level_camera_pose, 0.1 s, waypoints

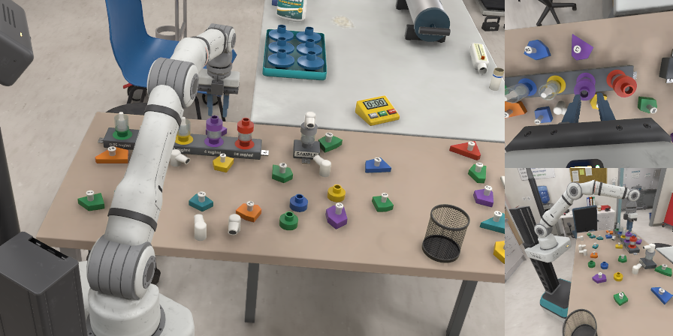R -45 974 1636, 0 100 1, 100 1 -7, 30. Base. Camera 1109, 3 58 81, 100 -5 0
R489744659500600501600501493030 B500500500

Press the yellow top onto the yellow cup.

R494742656500600500600500494036
